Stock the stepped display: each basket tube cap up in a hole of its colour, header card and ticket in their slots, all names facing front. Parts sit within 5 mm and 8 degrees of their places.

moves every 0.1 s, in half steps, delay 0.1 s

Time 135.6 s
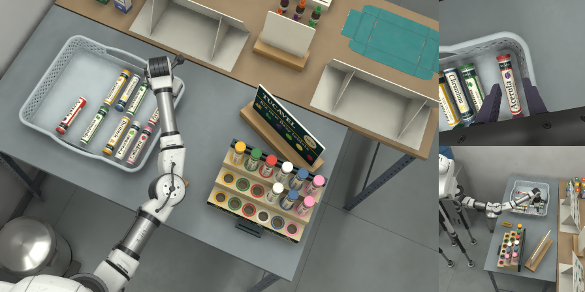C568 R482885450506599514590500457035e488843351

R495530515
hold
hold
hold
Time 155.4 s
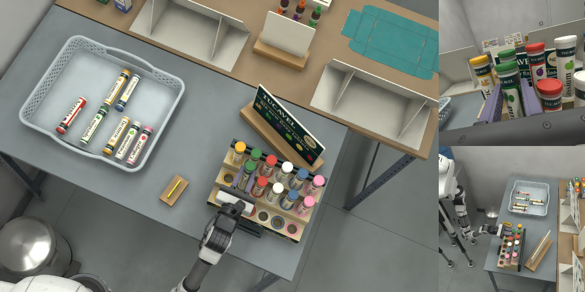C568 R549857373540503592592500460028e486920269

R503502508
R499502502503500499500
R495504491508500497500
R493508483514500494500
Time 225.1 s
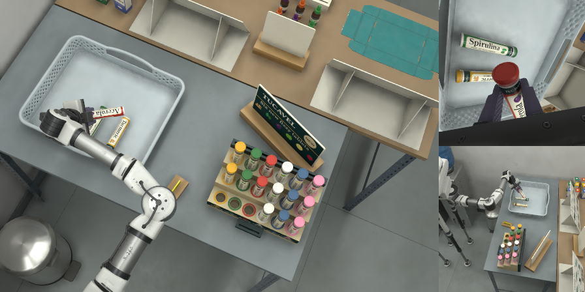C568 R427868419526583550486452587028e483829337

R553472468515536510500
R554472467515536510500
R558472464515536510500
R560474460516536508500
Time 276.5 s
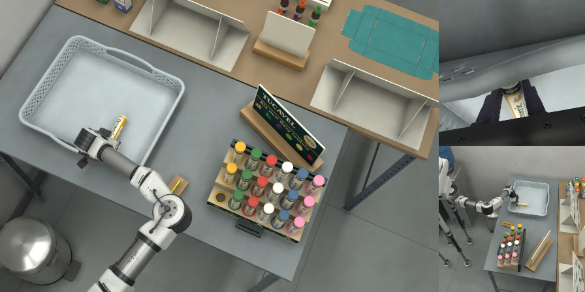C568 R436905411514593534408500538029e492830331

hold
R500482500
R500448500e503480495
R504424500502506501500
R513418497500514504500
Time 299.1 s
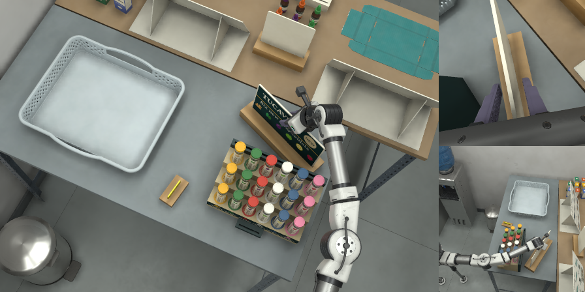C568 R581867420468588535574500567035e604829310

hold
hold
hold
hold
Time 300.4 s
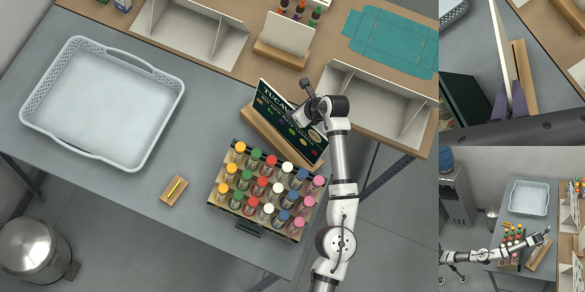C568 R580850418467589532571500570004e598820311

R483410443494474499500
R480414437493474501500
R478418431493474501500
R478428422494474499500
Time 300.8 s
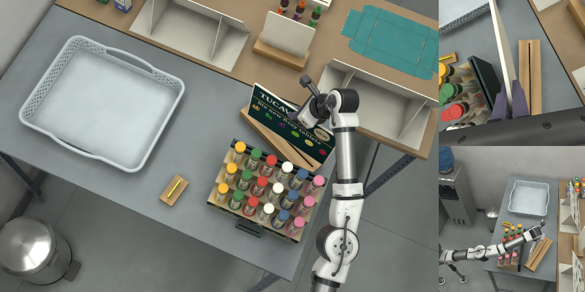C568 R577832406462590523558503582004e597811308

R477438415494476499500
R477460420496480500500
R480488432496486503500
R487506454497492501500
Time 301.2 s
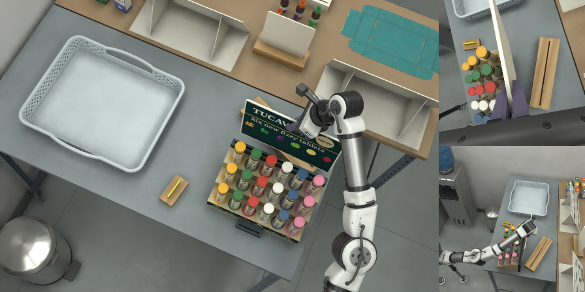C568 R572819391460591514544506590004e607805302

R494508477497496501500
hold
hold
hold
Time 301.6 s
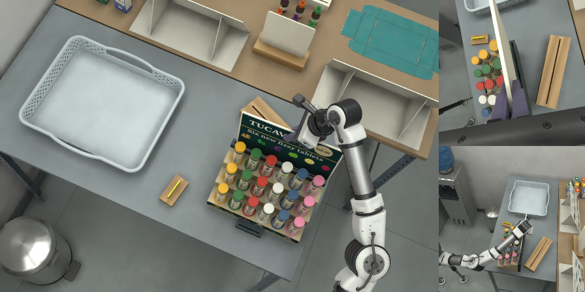C568 R570819384459590511540507591004e613806299

R502510505498500499500
R503520513499500497500
R503522513499500497500
R504518506
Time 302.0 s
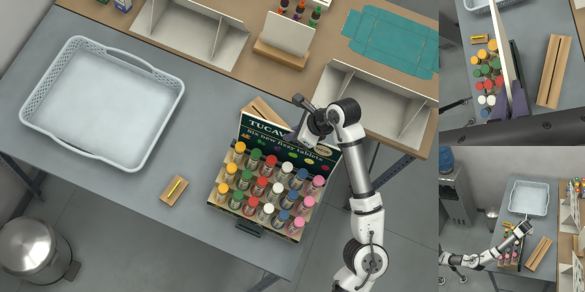C568 R570821386459591510540507591004e612807300

R502510501
R502506501
R502506505
R501506507
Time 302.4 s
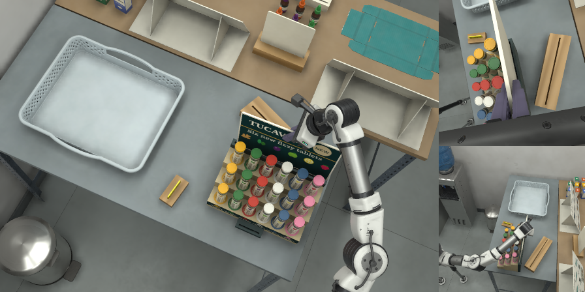C568 R571824386459591511540507591004e612808300

R503506508
hold
R499508502502500496500
R492510498504500495500
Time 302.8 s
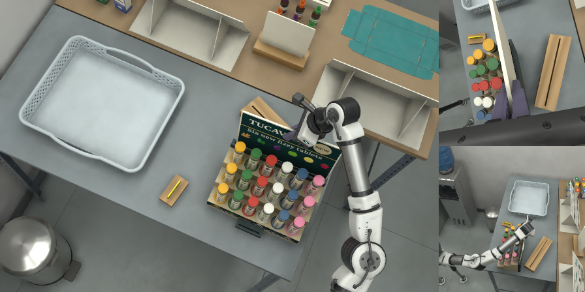C568 R571824387458590510540508591004e611809301

R487512494506500496500
R487510489510502498500
R493516488509502500500
R499520488507500504500
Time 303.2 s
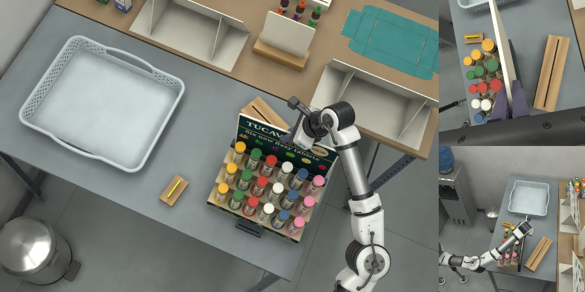C568 R569826386461591514540503592004e616809299

R504524493
R506526496502500505500
R509524500501500507500
R509520500501500507500
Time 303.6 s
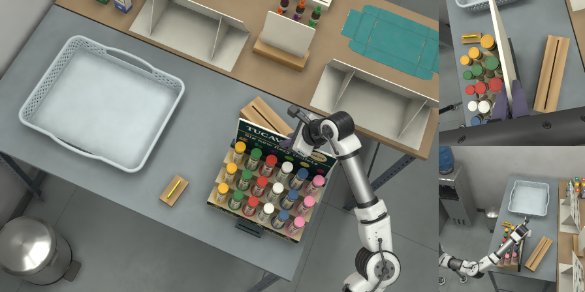C568 R569831385459590518540500592004e622813296

R506510501
R502504501
hold
hold
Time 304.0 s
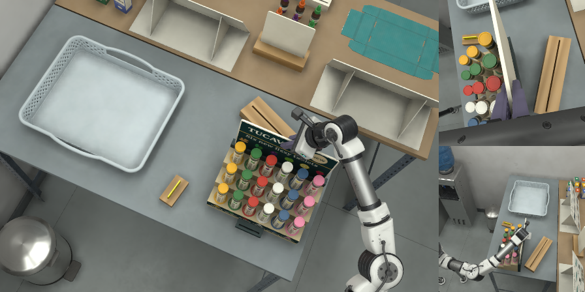C568 R571833385456588518540501592004e624815295

R500502500500500500540
R500502500500500500540
R500502500500500500540
R500502500500500500540
R500502500500500500540
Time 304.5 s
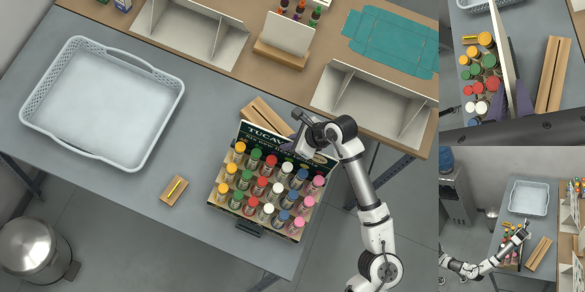C568 R571833385456588518540501592021e624815295

R500500500500500500540
R500500500500500500539
hold
hold
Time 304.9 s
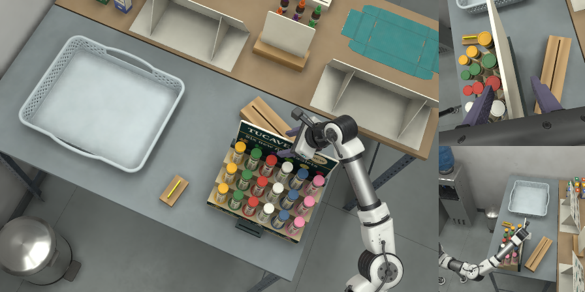C568 R571834385456588518540501592067e624816295

hold
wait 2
R503494499
R508484497
R516466495
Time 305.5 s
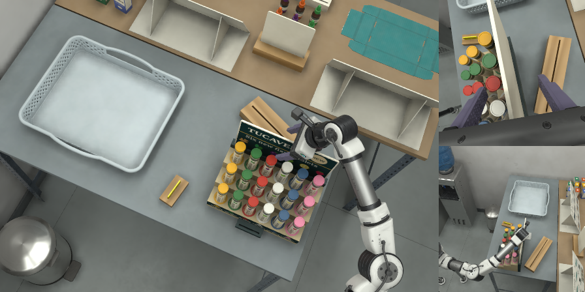C568 R571833385456588518540501592082e624815295

R525450490
R519434485503500499500
R497418479509502500500
R463426471515502501500
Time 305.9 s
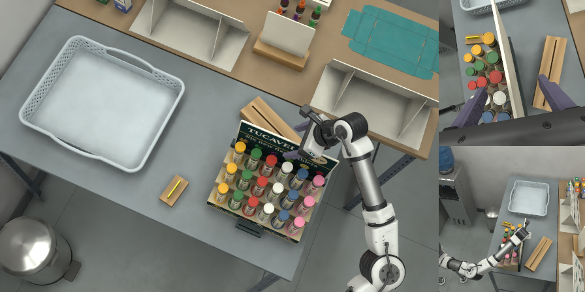C568 R575824383456588519540501592082e624811293

R427458462519502503500
R400494462519502503500
R392514467517502502500
R388522474513500502500
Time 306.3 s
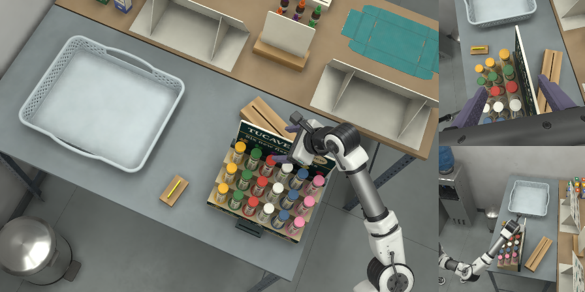C568 R562814376456585530542490590082e627806288

R386526478510500503500e481506520
R387528480506500501500e470516534
R388534483
R392540485
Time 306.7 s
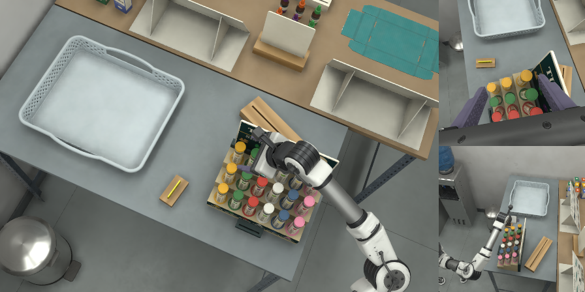C568 R539819372456582536542483589082e623807292

R395550486499502502500
R402560485497504501500
R409572486495504502500
R419582487493506501500
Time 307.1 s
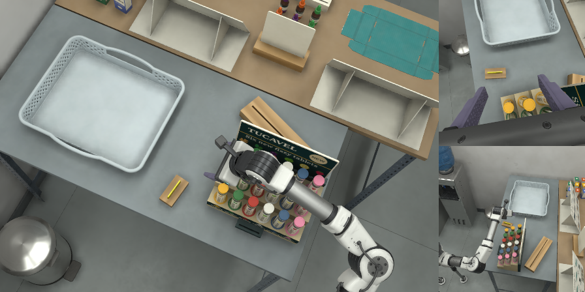C568 R518829369456582536544484588082e614808299

R430592488490506502500
R443600490490508502500
R456606490490508502500
R468612489490508502500
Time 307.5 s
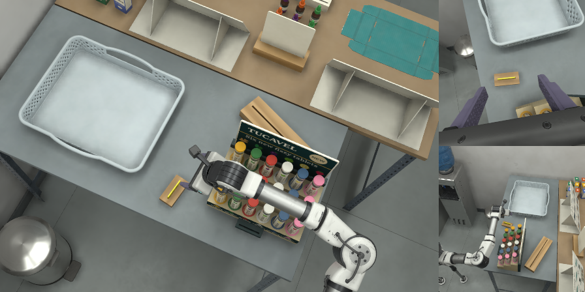C568 R503847367457584533548490587082e606812305

R479614492490508502500
R486616493490508502500
R492616494490508502500
R495606493
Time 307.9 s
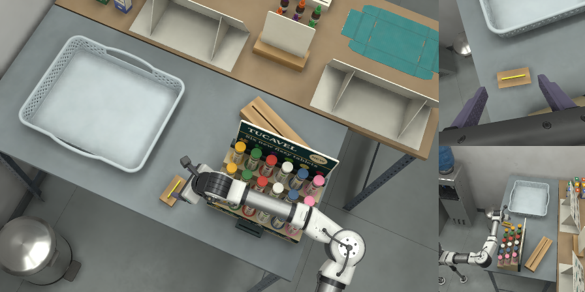C568 R497871365458586530553496585082e604821309

R498590495495504502500
R499560497
R501528498
R500506500
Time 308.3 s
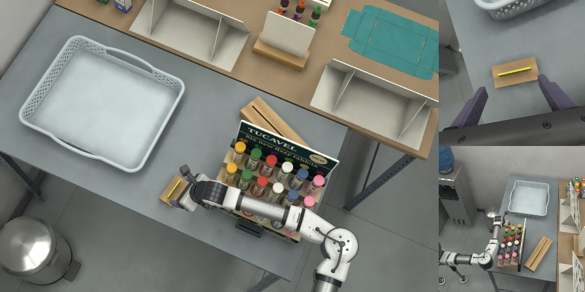C568 R497889364458587528556500583082e603830311

hold
hold
hold
R484512514
R471524528
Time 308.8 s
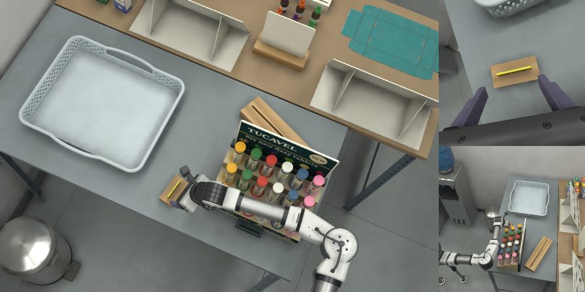C568 R497890364458587528556500583082e603830311

R468534529
R478536523
R488534512
R494532504
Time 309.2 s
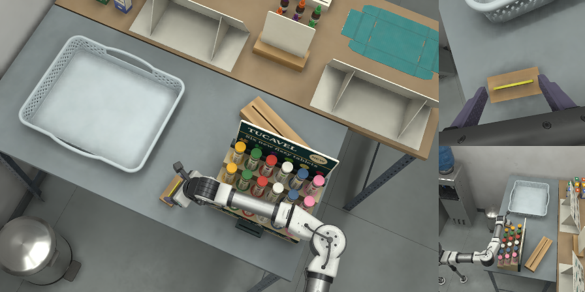C568 R491896370458587527556501583082e597834314

R497520501
R497506501500498500500
R500500500
hold
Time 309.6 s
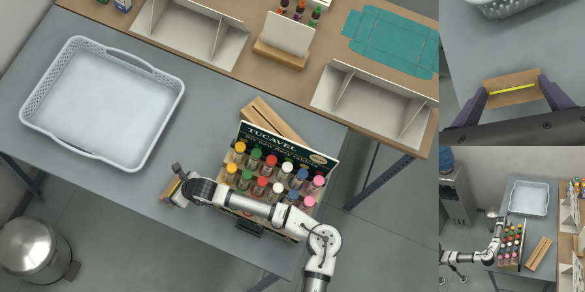C568 R490900370458587527555500583082e595837314

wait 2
R500500500500500500460
R500500500500500500460
R500500500500500500460
R500500500500500500460
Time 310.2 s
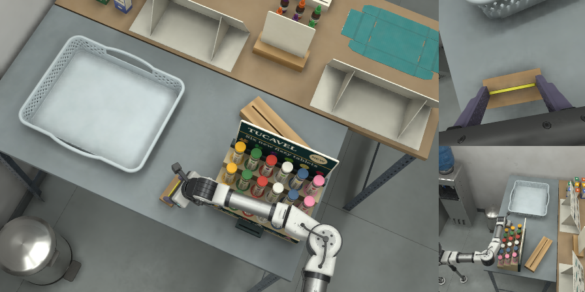C568 R490900370458587527555500584070e595837314

R500500500500500500490
R500500500500500500490
R500492500500500500490
R500482500
R504468493501504498500
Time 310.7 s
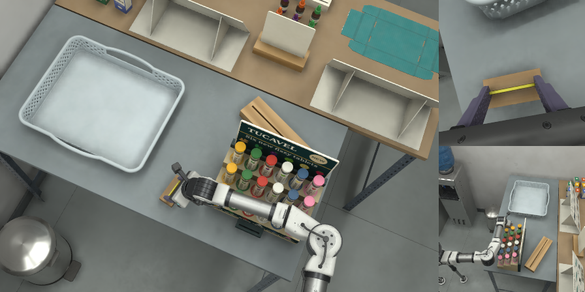C568 R490900370458587527555500584069e595837314

R509456478498512495500
R520454459495520491500
R529460441495528488500
R536468435496534489500
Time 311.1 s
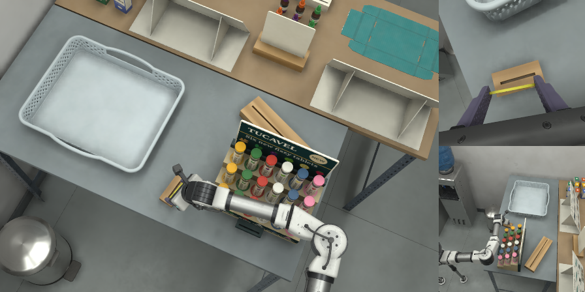C568 R493891364464589530563499578069e597830313

R537472438496538489500
R539476443497540492500
R543478450499540493500
R546482456500540496500
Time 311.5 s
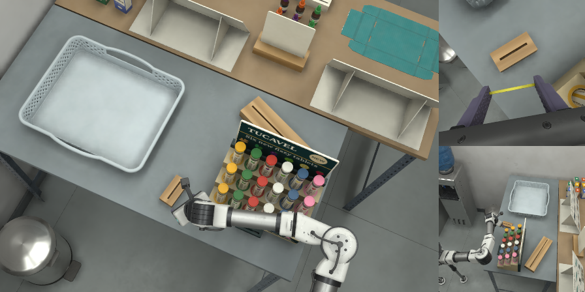C568 R501886352479591536581496558069e599818310

R547486463501540498500e520480486
R552490467501540498500e529508492
R554494471500538500500e530516493
R556498476502538501500
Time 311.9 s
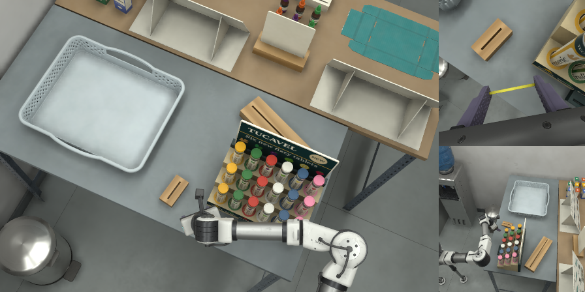C568 R510883344490591541594495533069e604814307

R560504478502540501500
R565510481503540499500
R569514483503540499500
R572518484503538499500
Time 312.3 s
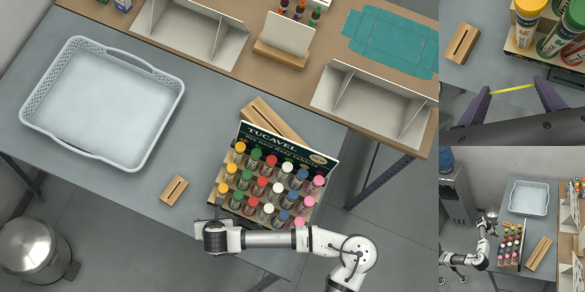C568 R523884340501590544600495506069e610813304

R579524485503540499500
R583530485501540498500
R585534486502540496500
R580534486502534496500
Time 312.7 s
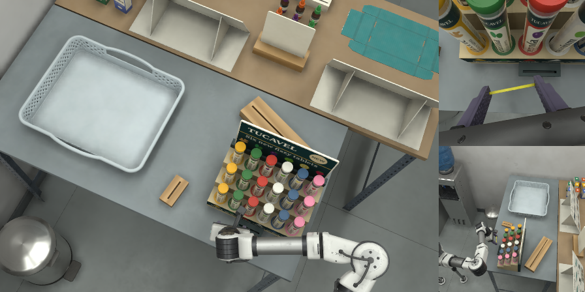C568 R539889336514589543597495478069e617813299

R570530490502530496500
R548522492502520496500
R521510497501510498500
R507504499
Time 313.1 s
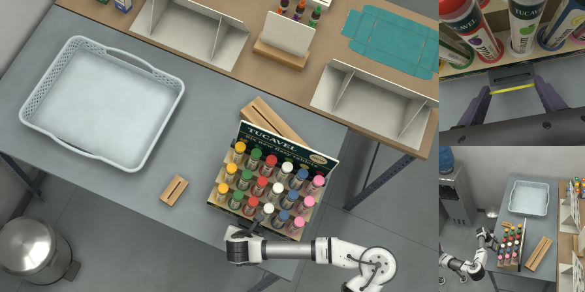C568 R552894334524588541592494461069e622814296

hold
R500500500
R501502507
R506508521
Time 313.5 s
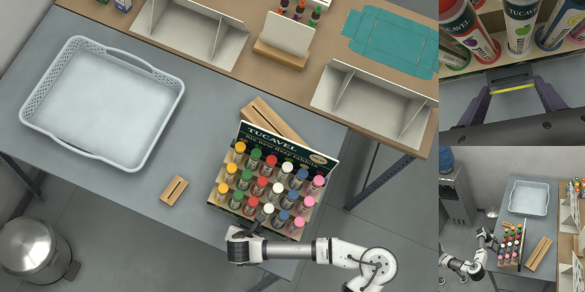C568 R552895334524588541591494460069e623815296

R508514524
R508516520
R504512511
R502508505
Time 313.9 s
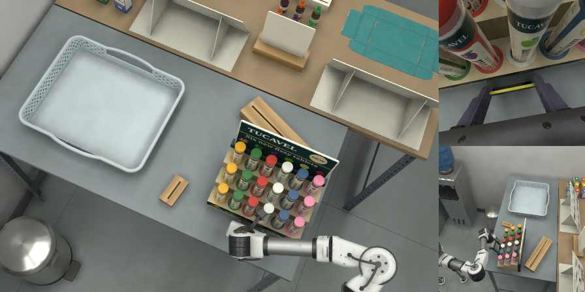C568 R553897338524588540591494460069e623816296

R501504503
R501502503
R500502504
R497504501501498498500
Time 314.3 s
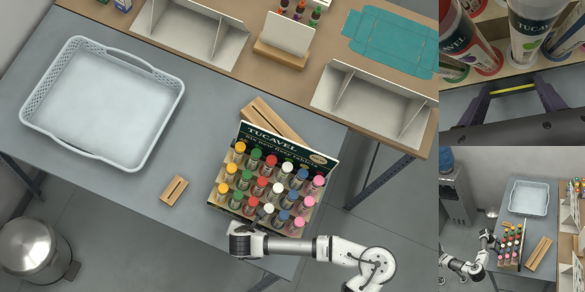C568 R554898339524588541591494460069e623817296

R498508499505500498500
R496510498506500501500
R499512497506500505500
R501510498505500509500
